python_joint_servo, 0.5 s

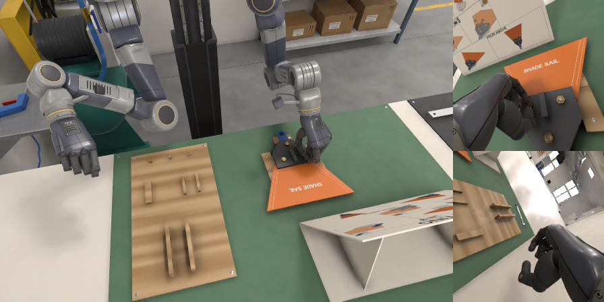R joints -9 38 59 118 18 -113 -76, 457 -335 136, 38 -12 -92, 82 51 26, 10, tips 18 29 106, 18 65 108, 6 43 74, -10 40 66, -21 39 59. L joints 63 14 -61 117 8 -88 25, 447 235 13, 0 -15 -99, -95 -31 5, 1, tips 17 -35 106, 18 -59 107, 6 -43 72, -10 -40 64, -21 -39 58. Torso joints 626. Base. Camera 909 -79 699, -61 11 -78, 22 98 -3
right.servo_j([-0.158, 0.668, 1.027, 2.063, 0.315, -1.965, -1.330])
right.gripper.move(0.010)
right.move_thumb(0.018, 0.029, 0.106)
right.move_index(0.018, 0.065, 0.108)
right.move_middle(0.006, 0.043, 0.074)
right.move_ring(-0.010, 0.040, 0.066)
right.move_little(-0.021, 0.039, 0.059)
left.servo_j([1.093, 0.244, -1.063, 2.038, 0.132, -1.542, 0.429])
left.gripper.move(0.001)
left.move_thumb(0.017, -0.035, 0.106)
left.move_index(0.018, -0.059, 0.107)
left.move_middle(0.006, -0.043, 0.072)
left.move_ring(-0.010, -0.040, 0.064)
left.move_little(-0.021, -0.039, 0.058)
torso.move(0.626)
base.move(0.000, 0.000, 0.000)

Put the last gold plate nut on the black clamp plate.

right.servo_j([-0.157, 0.670, 1.025, 2.061, 0.313, -1.965, -1.329])
right.gripper.move(0.011)
right.move_thumb(0.018, 0.029, 0.107)
right.move_ring(-0.010, 0.040, 0.065)
left.servo_j([1.228, 0.289, -1.057, 1.980, 0.489, -1.464, -0.045])
left.gripper.move(0.000)
left.move_thumb(0.019, -0.050, 0.098)
left.move_index(0.021, -0.046, 0.100)
left.move_middle(0.006, -0.044, 0.069)
left.move_ring(-0.010, -0.040, 0.061)
left.move_little(-0.021, -0.039, 0.056)
